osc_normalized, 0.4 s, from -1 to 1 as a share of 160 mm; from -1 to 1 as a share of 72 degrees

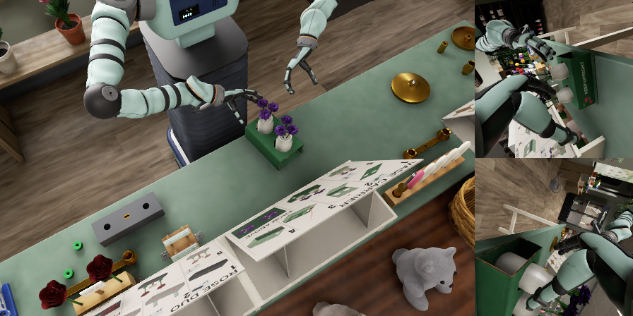R 374 11 964, 77 35 -53, -43 90 -2, 81, tips 12 -10 103, 18 89 104, 3 90 106. L 401 185 1012, 82 -6 -58, 10 99 4, 70, tips 13 2 105, 18 -80 105, 3 -81 105. Base. Camera 969 -357 1962, -42 22 -88, 50 87 -2

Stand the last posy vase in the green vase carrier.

[-0.245, -0.375, 0.177, 0.000, 0.000, 0.000, -1.00, 0.000, 0.000, 0.000, 0.000, 0.000, 0.000, 0.000, 0.000, 0.000, 0.000, -0.002, 0.000, 0.000, 0.000, 0.000, -0.75, 0.000, 0.000, 0.000, 0.000, 0.000, 0.000, 0.000, 0.000, 0.000, 0.000, 0.000, 0.000]
